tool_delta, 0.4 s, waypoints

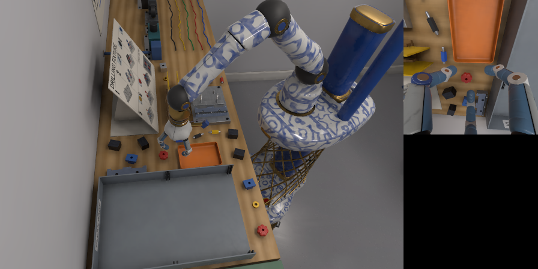R -27 819 572, -3 100 4, -33 3 -94, 60, tips 0 -38 147, 33 19 147, -33 19 146. Base. Camera 910, 6 79 61, 100 -7 0

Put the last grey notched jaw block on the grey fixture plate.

R500502501500500500501t500500500i501500500m500500500 B549563421
